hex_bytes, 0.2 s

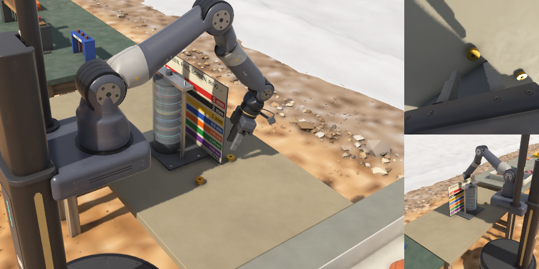R 150 907 1401, -34 94 -4, 16 1 -99, 46. Base. Camera 975, 3 53 85, 100 -5 0

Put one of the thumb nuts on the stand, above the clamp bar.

82F84D8997E17E379C96F800800800
